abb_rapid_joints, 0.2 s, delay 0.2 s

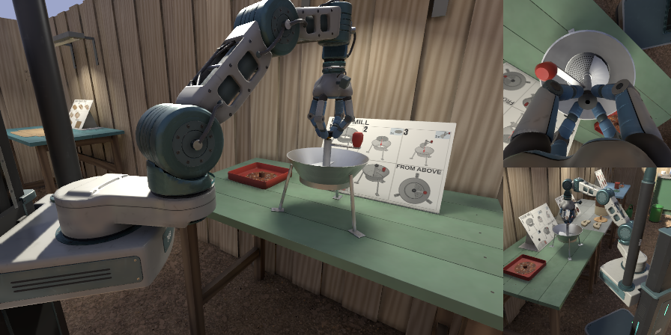R joints 21 -47 38 52 -30 90 -67, 617 181 256, 0 0 -100, -55 84 0, 26, tips 0 -22 156, 23 0 157, 0 23 157, -22 0 157. Torso joints 547. Base. Camera 243 -495 373, 20 94 -29, 98 -21 -1
MoveAbsJ [21.0,-47.2,38.3,51.9,-30.4,89.8,-66.7], vmax, fine, tool0;
g_MoveTo 25.9;
Set_thumb [0.0,-21.6,156.5];
Set_index [23.0,0.0,156.7];
Set_middle [0.0,23.4,157.1];
Set_ring [-22.1,0.0,157.1];
Set_torso [546.8];
Set_base [0.0,0.0,0.0];

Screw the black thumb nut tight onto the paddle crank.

MoveAbsJ [25.2,-55.9,38.5,51.7,-7.9,89.5,-33.4], vmax, fine, tool0;
g_MoveTo 11.0;
Set_thumb [0.0,1.4,143.6];
Set_index [-10.9,1.0,134.8];
Set_middle [0.0,-13.2,133.3];
Set_ring [13.0,1.0,134.1];
Set_base [0.2,0.0,0.0];
